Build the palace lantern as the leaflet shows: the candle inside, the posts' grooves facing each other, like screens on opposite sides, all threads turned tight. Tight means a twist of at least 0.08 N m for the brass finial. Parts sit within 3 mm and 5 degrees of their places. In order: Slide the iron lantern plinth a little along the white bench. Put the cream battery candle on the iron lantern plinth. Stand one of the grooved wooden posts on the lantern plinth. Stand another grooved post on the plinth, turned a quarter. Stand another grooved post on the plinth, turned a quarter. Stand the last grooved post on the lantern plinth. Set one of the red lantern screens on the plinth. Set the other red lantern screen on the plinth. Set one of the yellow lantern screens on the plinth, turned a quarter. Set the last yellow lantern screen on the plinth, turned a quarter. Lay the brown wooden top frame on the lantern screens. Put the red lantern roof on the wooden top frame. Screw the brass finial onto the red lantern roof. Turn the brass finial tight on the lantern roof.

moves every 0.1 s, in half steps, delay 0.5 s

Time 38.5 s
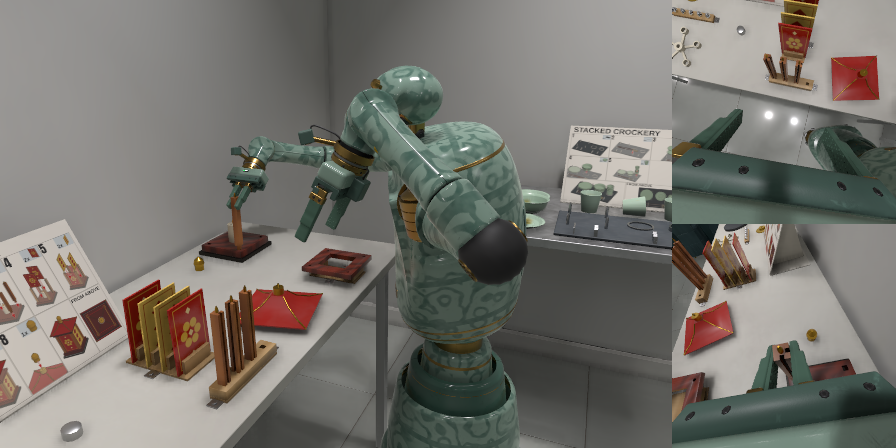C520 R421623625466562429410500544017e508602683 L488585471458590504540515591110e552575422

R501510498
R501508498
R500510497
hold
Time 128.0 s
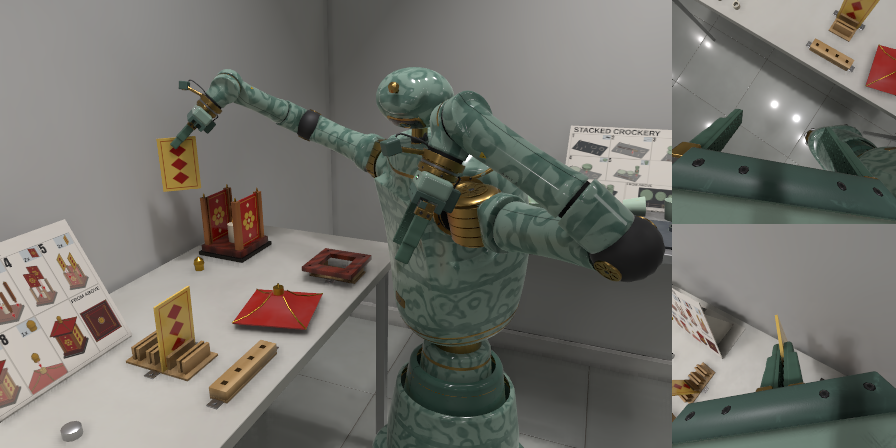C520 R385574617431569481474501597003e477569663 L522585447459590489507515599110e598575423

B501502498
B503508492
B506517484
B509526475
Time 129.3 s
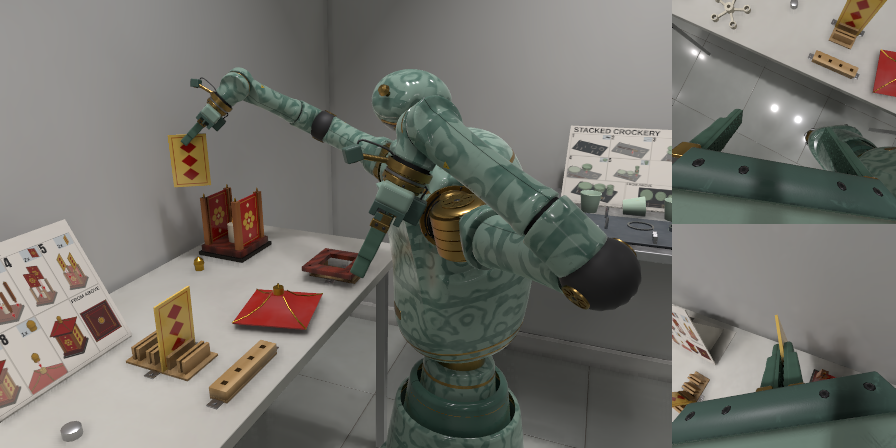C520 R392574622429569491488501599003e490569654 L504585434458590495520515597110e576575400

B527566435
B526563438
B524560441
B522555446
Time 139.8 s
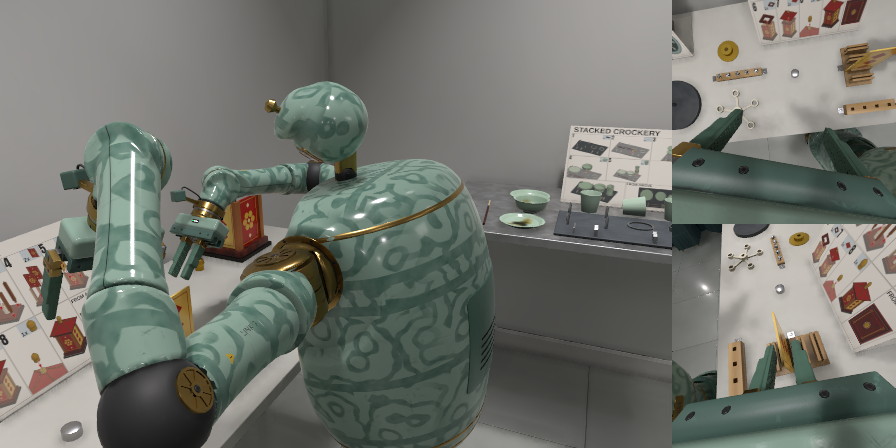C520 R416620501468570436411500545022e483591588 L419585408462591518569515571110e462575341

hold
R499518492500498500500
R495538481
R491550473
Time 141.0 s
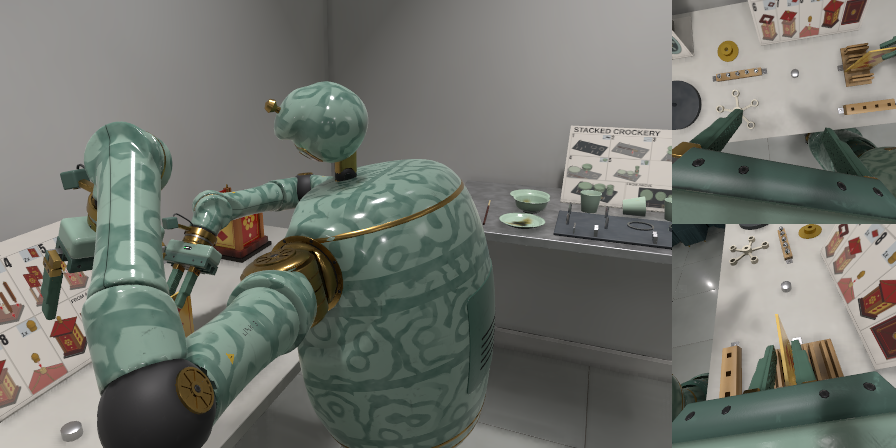C520 R413632492470570435409500542022e478597582 L419585408462591518569515571110e462575341

hold
hold
hold
hold
hold
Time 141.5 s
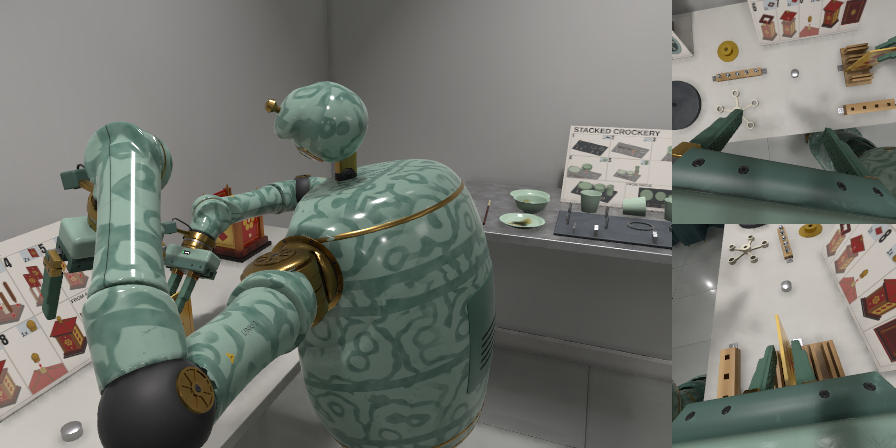C520 R413633491470570435409500542022e477599581 L419585408462591518569515571110e462575341

R503480500
R503458500
R503434500
R504420505500502500500
R507416533500512500500
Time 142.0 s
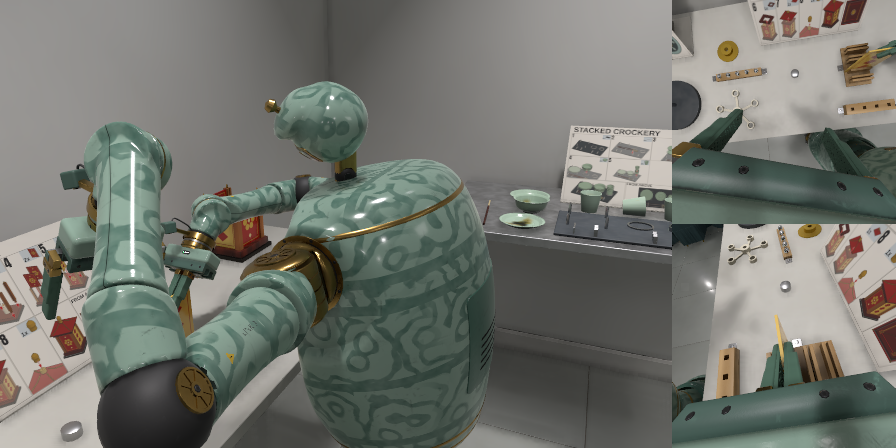C520 R413633491470570435409500542003e477598581 L419585408462591518569515571110e462575341

R507422566499522502500
R509436593499530502500
R511448604500534500500
R513456608500536500500
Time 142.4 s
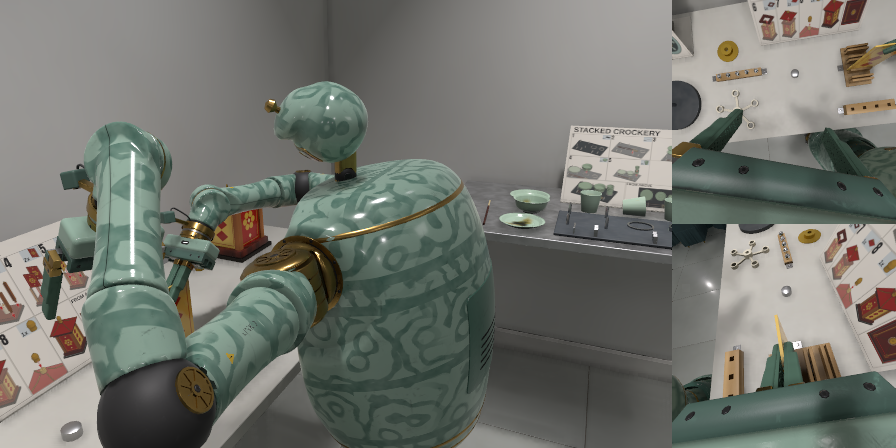C520 R413625491470570435409500542003e476594581 L419585408462591518569515571110e462575341

R514460609500534500500e577474544
R513460611500534500500e578472537
R513458611500534500500e572480530
R514454609502534501500e573480526
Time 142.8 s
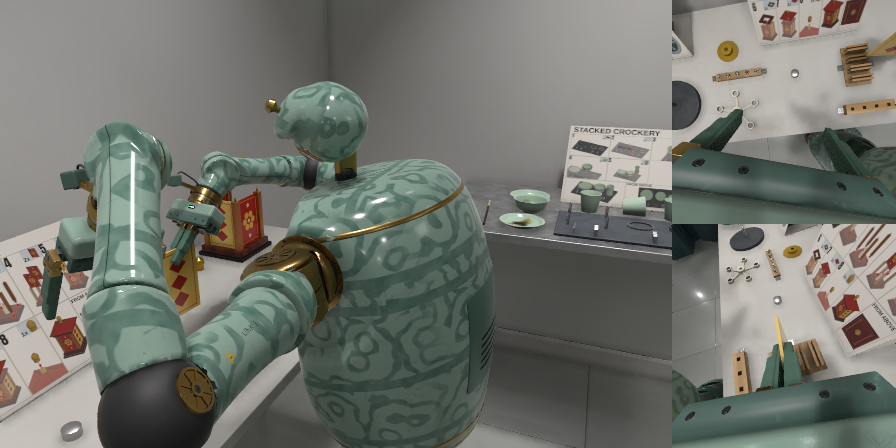C520 R414610503461569439416500554003e484586588 L419585408462590518569515571110e462575341

R516452608502532501500
R517448606500530500500
R518448605500528500500
R515446605502528501500
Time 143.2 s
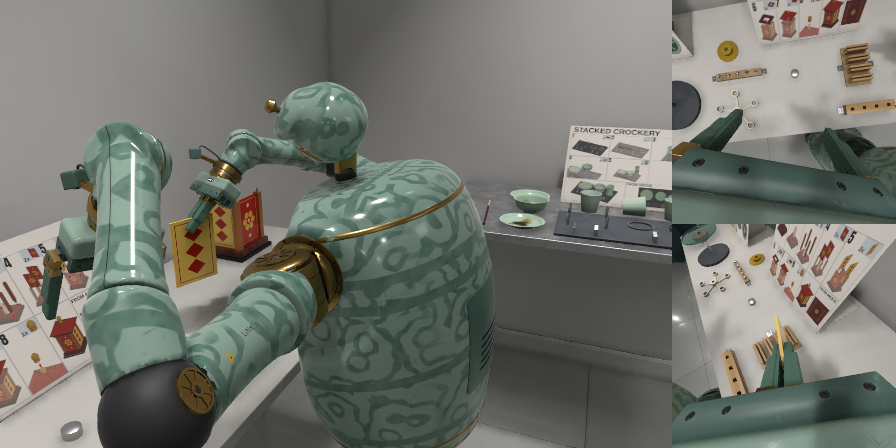C520 R417601525447569451432500573003e500581597 L419585408462591518569515571110e462575341

R515446605502528501500
R518446605502528501500
R517448606502526501500
R517454609500526500500
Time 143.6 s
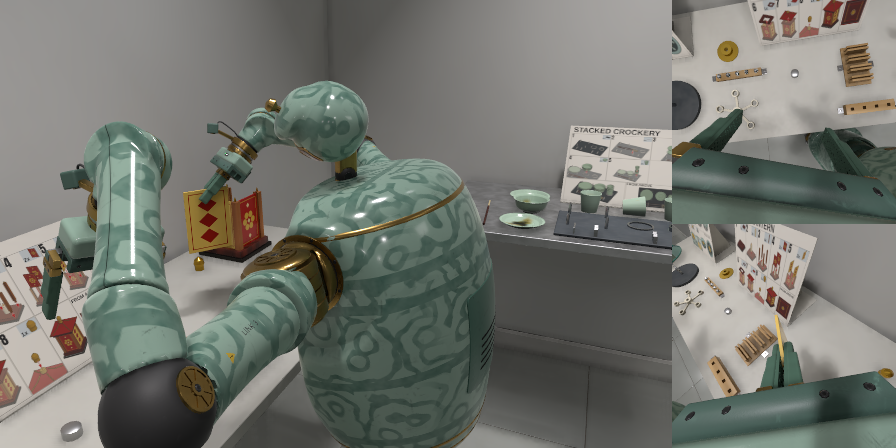C520 R420592545438569463448499585003e514577602 L419585408462590518569515571110e462575341

R518460612500528500500
R518470615500530500500
R517484616502530501500
R516502618501530498500
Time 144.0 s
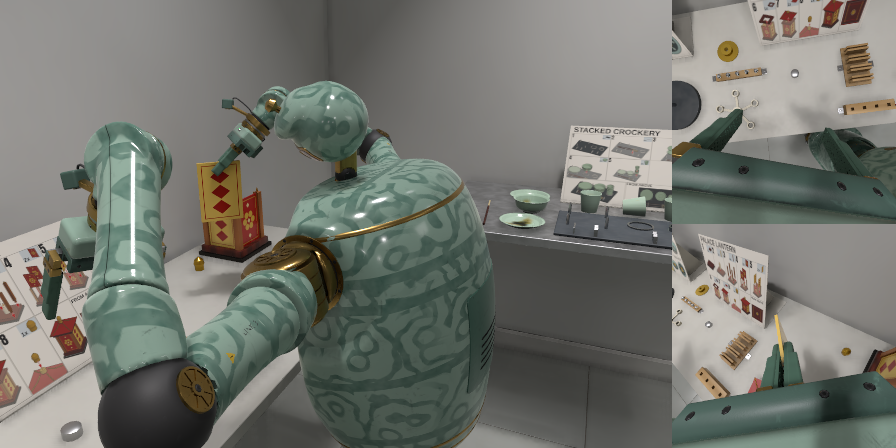C520 R424580569431568478468499595003e524574603 L419585408462590518569515571110e462575341

R513518618501532498500
R511530617498532499500
R512536615498532499500
R515536615500532497500e509504502
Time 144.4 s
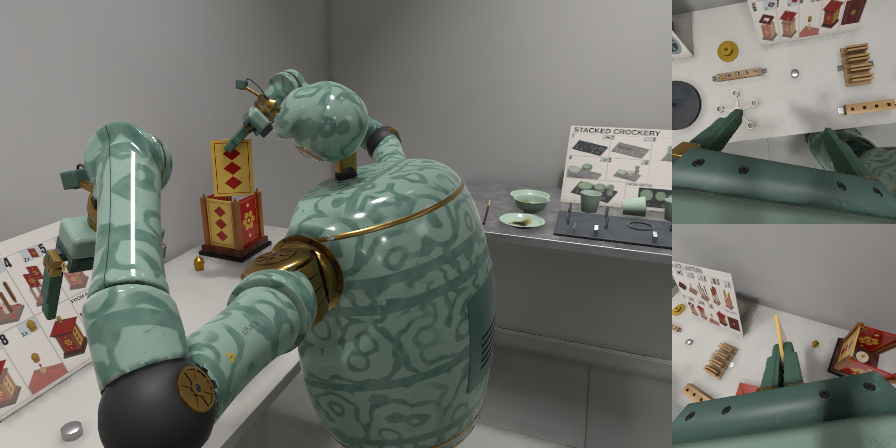C520 R428572592427568491487499599003e529573603 L419585408462590518569515571110e462575341

R514534614501534498500
R513524608500532500500
R513518598500528500500
R512506580501522498500
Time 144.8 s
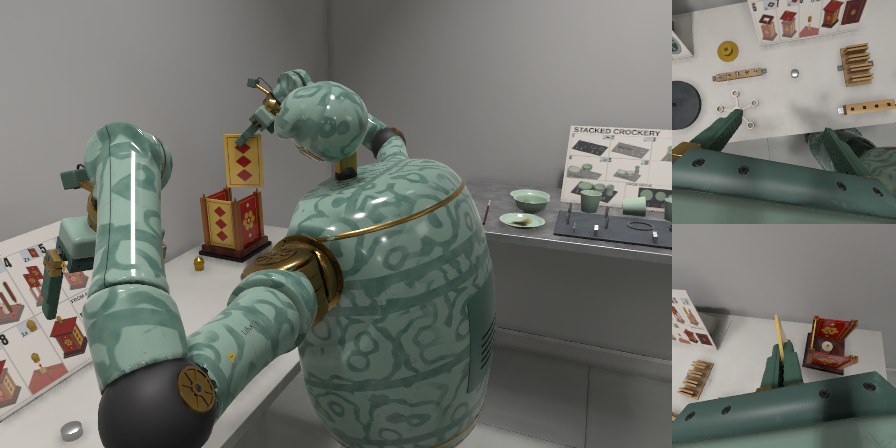C520 R431574616428569506509500600003e532574603 L419585408462590518569515571110e462575341

R509498557501518498500
R504496534501512498500
R502498517
hold
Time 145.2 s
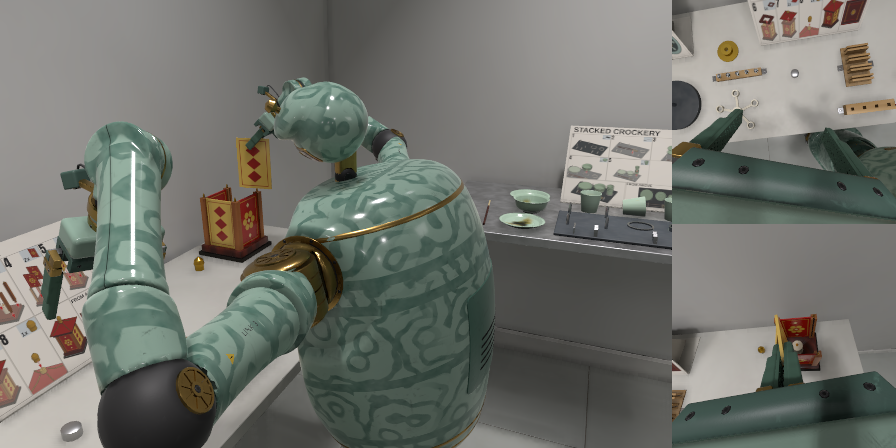C520 R434581639431570522531501595003e532575603 L419585408462590518569515571110e462575341

hold
hold
hold
hold
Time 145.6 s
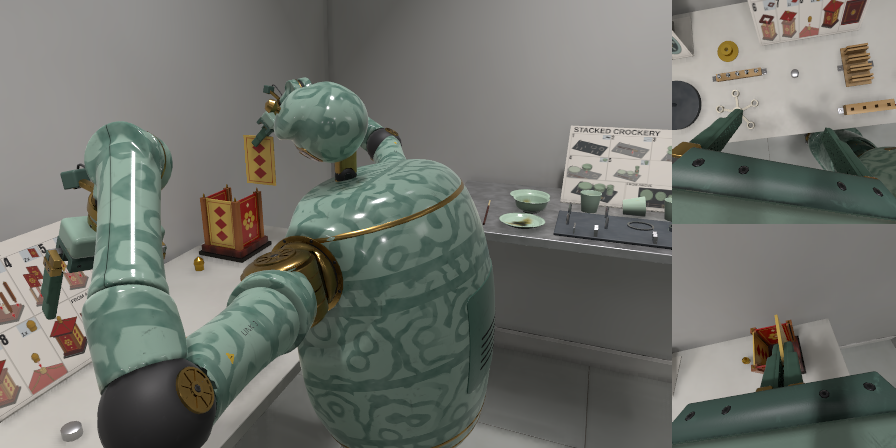C520 R436581652435570530543501590003e528574603 L419585408462590518569515571110e462575341

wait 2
R481500508
R463500519499502502500
R444502527
R438502531502502501500
R440506529
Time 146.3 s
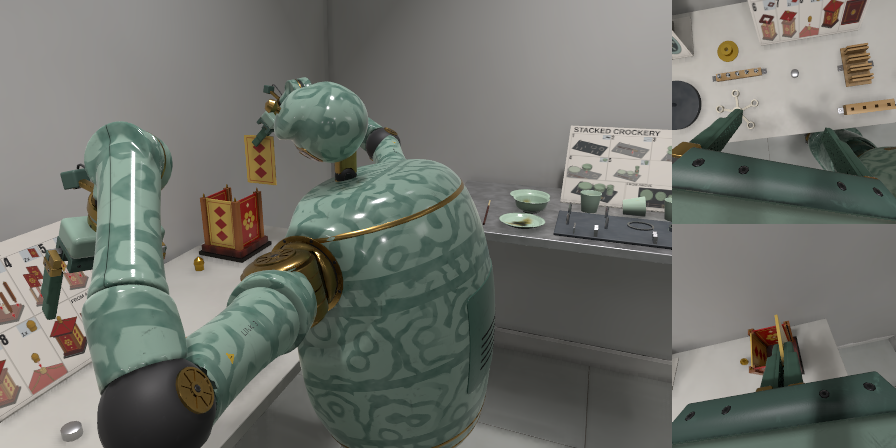C520 R436582653436570531543500590003e528574603 L419585408462591518569515571110e462575341

R451510525
R469518514
R487524507
R499522504
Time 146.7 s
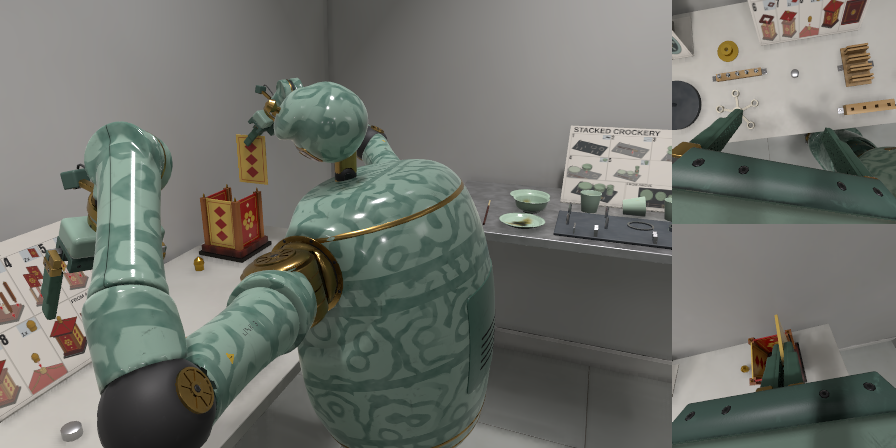C520 R428582657436570530544501590003e520572602 L419585408462590518569515571110e462575341

R502516501
R501512498
R501512498
R503514500
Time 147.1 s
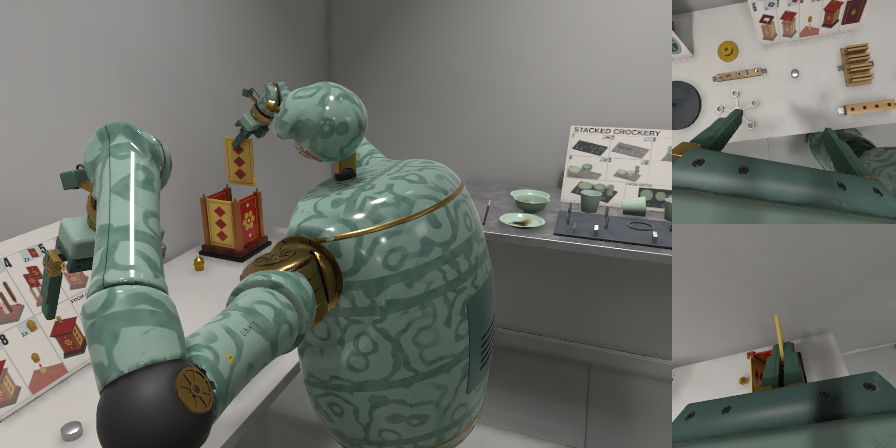C520 R419585662436570531544500590003e505570598 L419586408462591518569515571110e462575341

R501512498
R500506500
hold
R501500498
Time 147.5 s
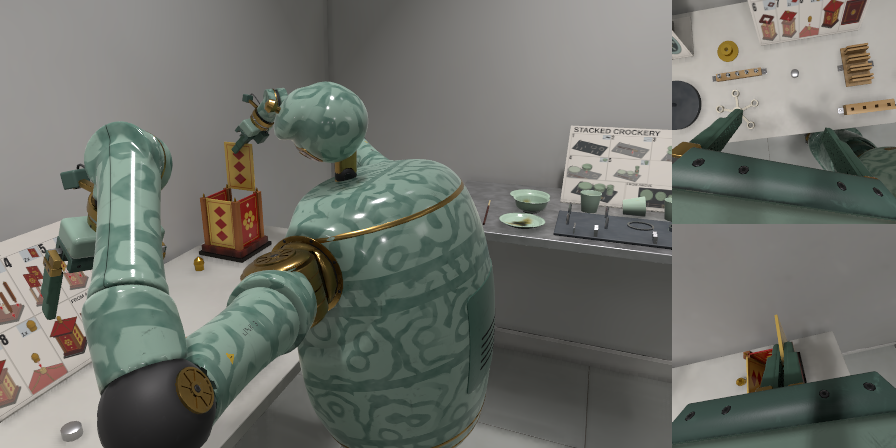C520 R419589662436570532544500590003e506573599 L419585408462591518569515571110e462575341

hold
hold
R500518500
R500540500
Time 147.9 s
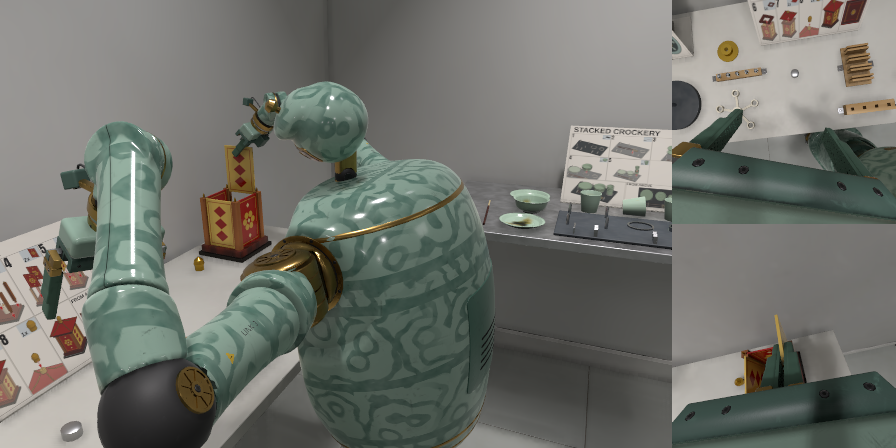C520 R419591662436570532544500590003e507574599 L419585408462591518569515571110e462575341

R502560501
R503572500
R501580498
R501582498
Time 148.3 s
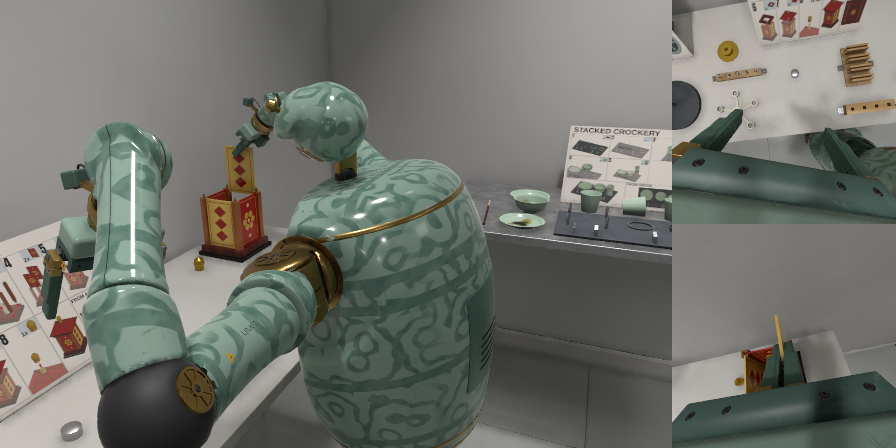C520 R419591662436570532544500590003e507574599 L419585408462591518569515571110e462575341

R500576500
R500568500
R501556498
R501542498
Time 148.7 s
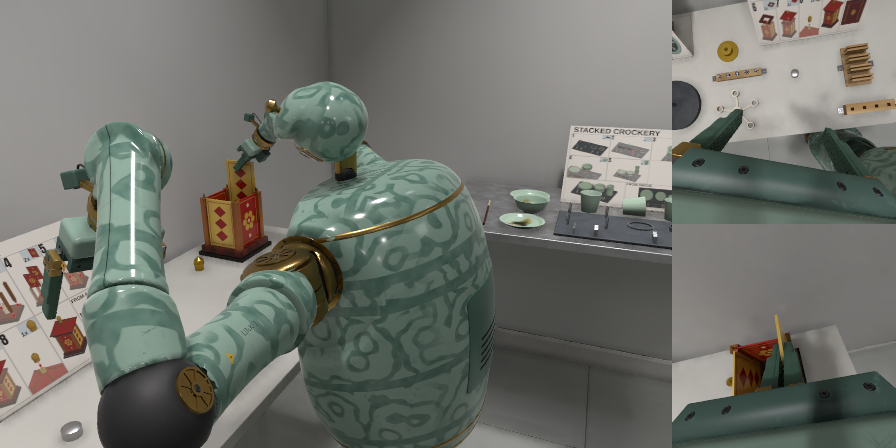C520 R419605662436570532544500590003e510580601 L419585408462591518569515571110e462575341

R501526498
R501514498
R501510498
R500510500
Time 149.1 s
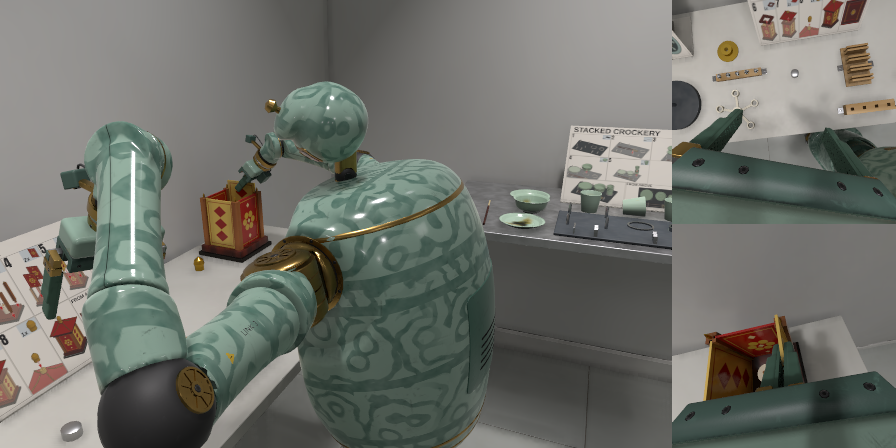C520 R419620662436570532544500590003e512588602 L419585408462591518569515571110e462575341

hold
hold
hold
R500500500
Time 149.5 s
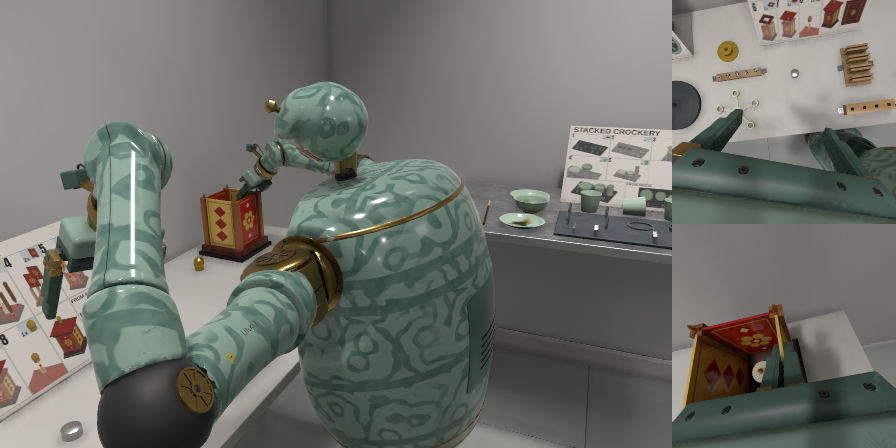C520 R419626662436570532544500590003e513591602 L419585408462591518569515571110e462575341

hold
hold
hold
R500498500
hold
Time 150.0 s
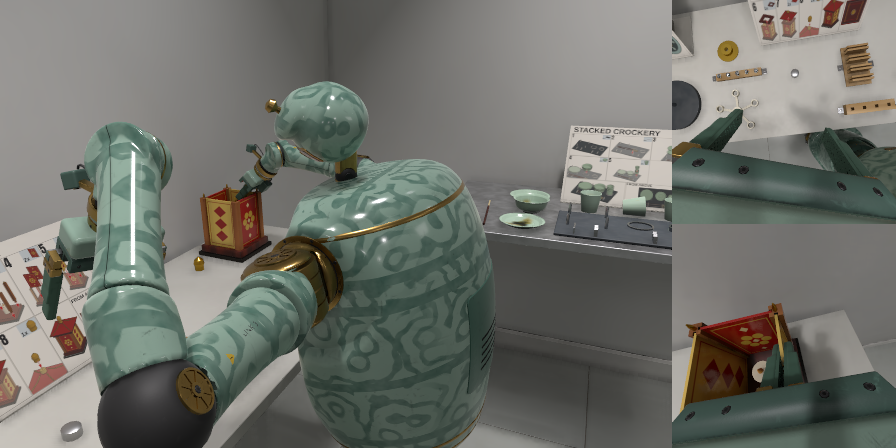C520 R419626662436570532544500590003e513591602 L419585408462590518569515571110e462575341

hold
hold
R501498498500500500540
R501498498500500500540
R502500501500500500537
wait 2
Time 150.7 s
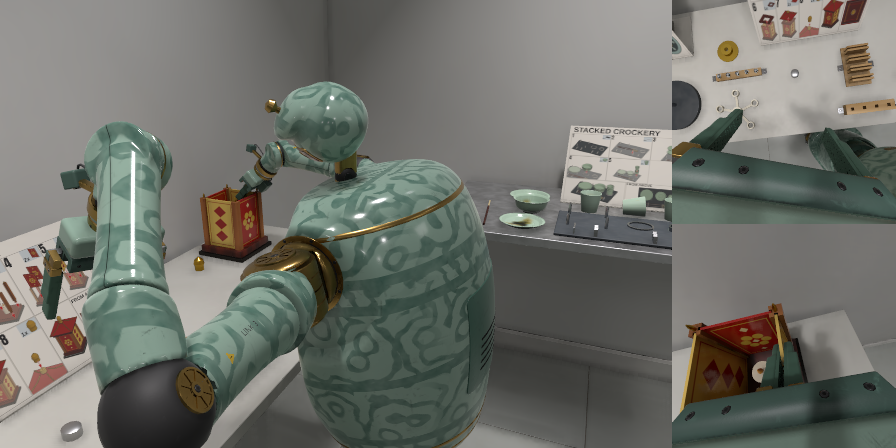C520 R419626662436570531544500590003e513591602 L419585408462591518569515571110e462575341

R501498498
R502494497
R512486494
R520472490
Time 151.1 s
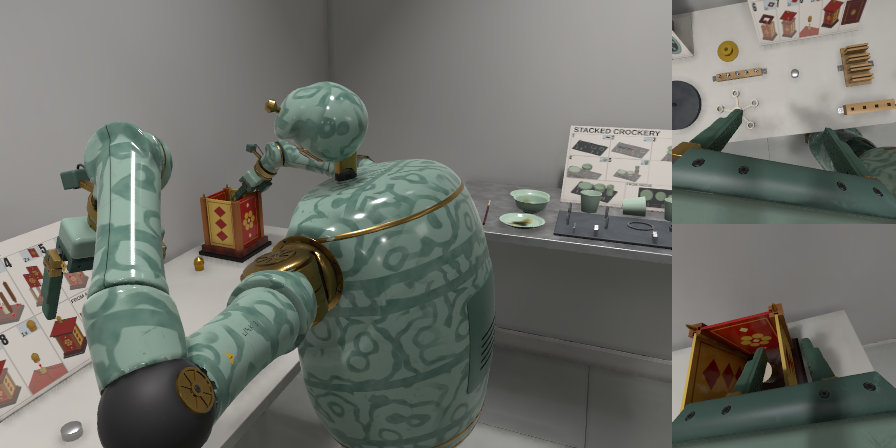C520 R419626662436570531544500590058e513591602 L419585408462591518569515571110e462575341

R526450489499502502500
R522434491
R513432493500500500500
R504444495
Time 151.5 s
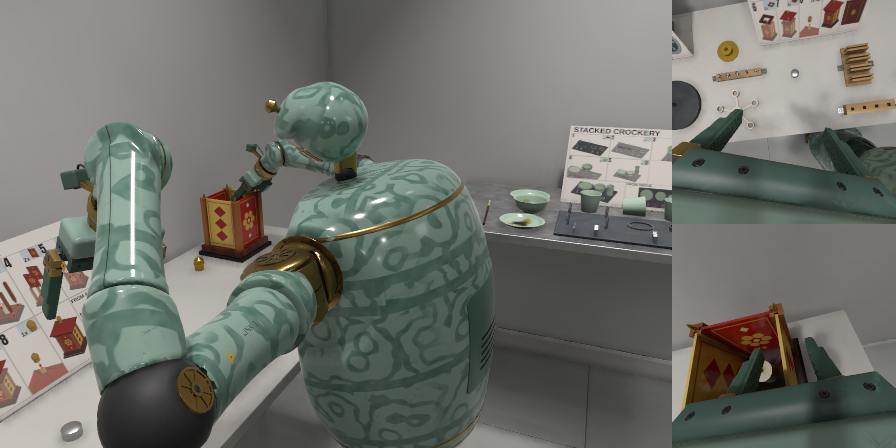C520 R419626662436570531544500590058e513591602 L419585408462591518569515571110e462575341

R501468498
R500488500
hold
hold
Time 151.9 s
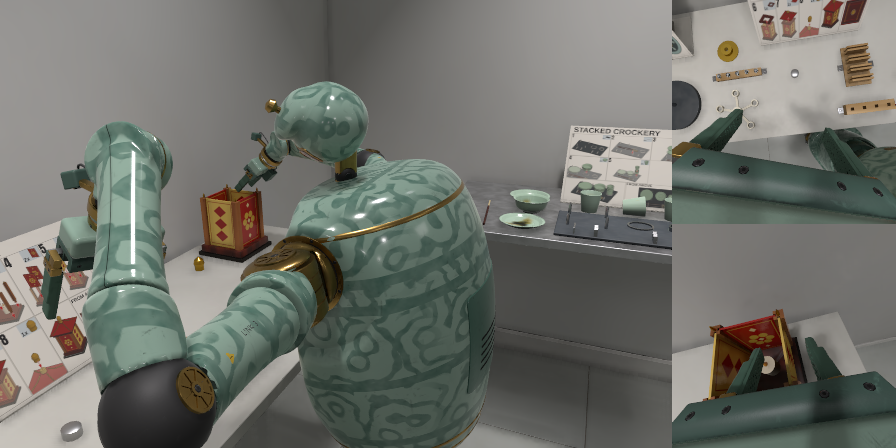C520 R424615660436569532545501589058e519588603 L419585408462590518569515571110e462575341

hold
B498496500
B495489500
B492481500
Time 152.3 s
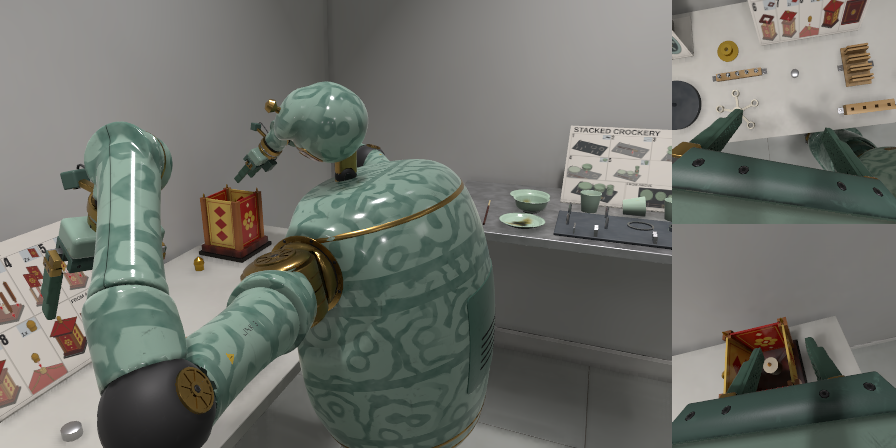C520 R424609659436570532545500589058e519585603 L419585408462591518569515571110e462575341

B489474500
B486467499
B483462499
B481457500
B480454500
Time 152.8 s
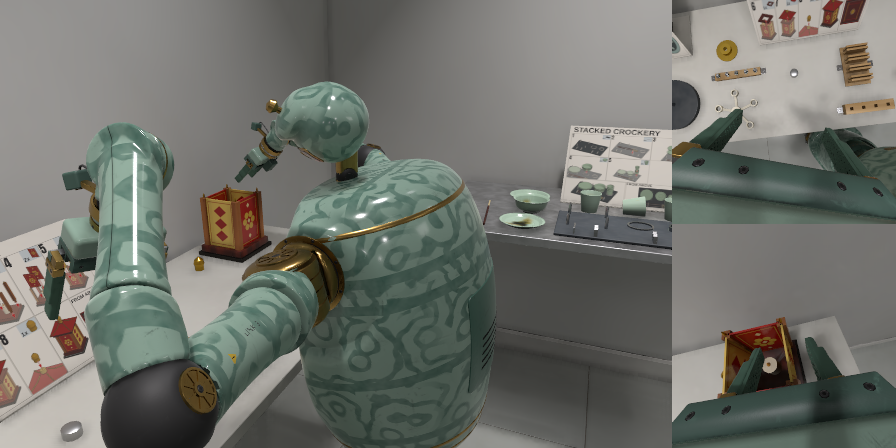C520 R425609660436570532545500590058e520585605 L420586409462591518569515571110e463575342

B480452499
B479451499
B479452500
B480454500
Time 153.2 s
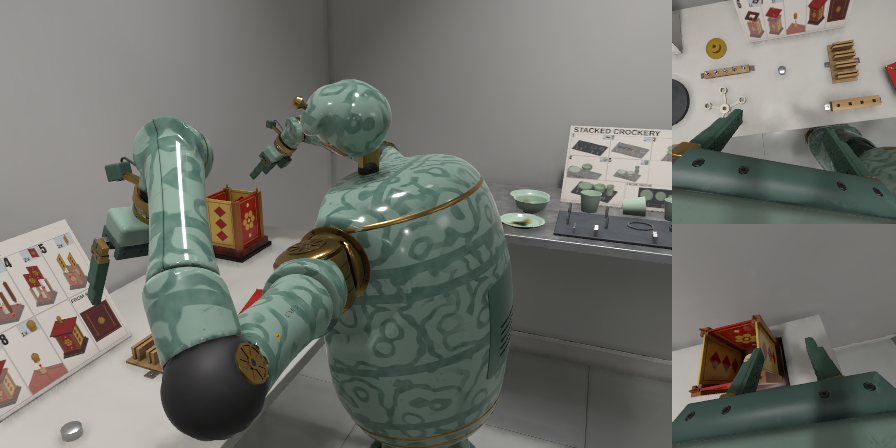C520 R436609670436570532545500589058e531585614 L431586419462591518569515571110e473575352

R501498498 B482458499
B484462499
B486468500
B489475500
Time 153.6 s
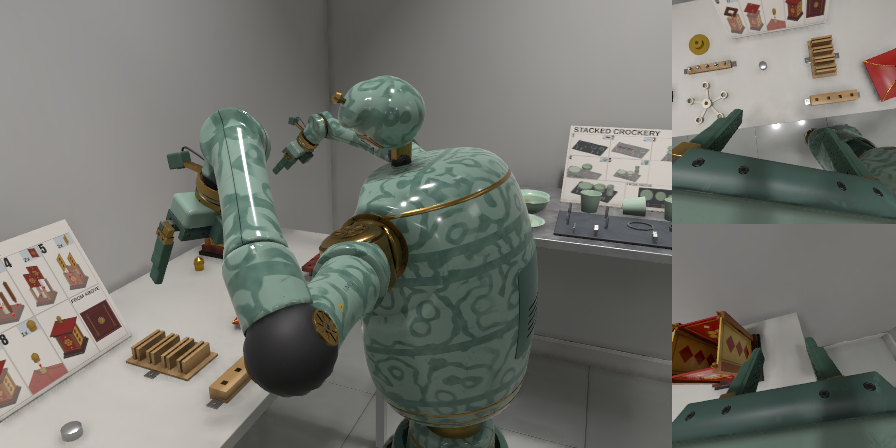C520 R452609685436570532545500589058e547585628 L447585433462591518569515571110e489575366

B492482500
B495489500
hold
hold
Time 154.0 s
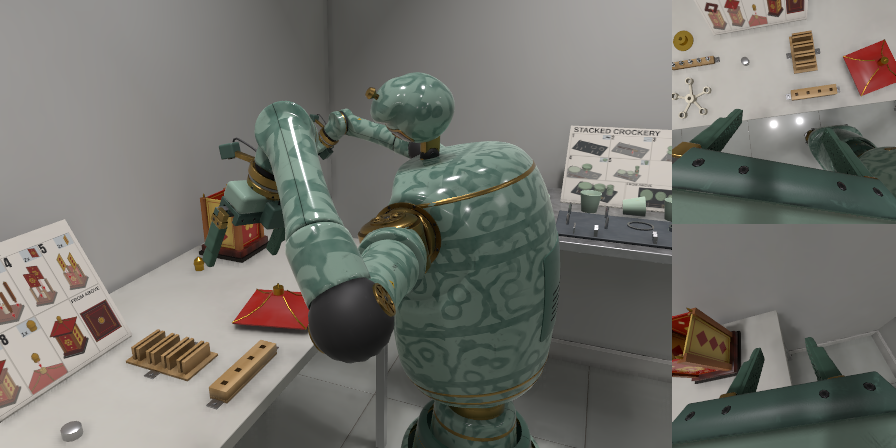C520 R467609698436570532545500589058e562585641 L461585447462590518569515571110e503575379

hold
R501506483500492500500
R504512465502482501500
R506518449500474503500
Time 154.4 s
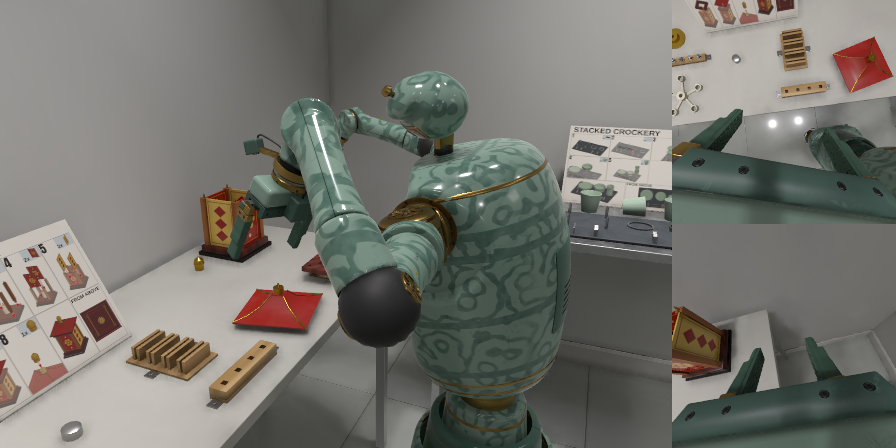C520 R474609704436570532545501589058e569585647 L468585452462590518569515571110e510575385

R506522439500470503500
R505526431500466503500
R506528426502462504500
R506528424501462506500
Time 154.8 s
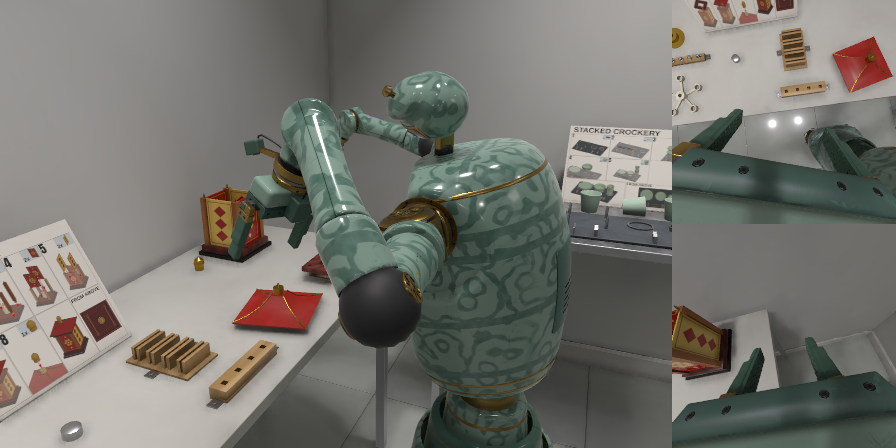C520 R474609703436570532545500590058e570585647 L468586452462591518569515571110e510575385

R507528422499462504500
R508528420499460504500
R510530422500460503500
R510530422500460503500
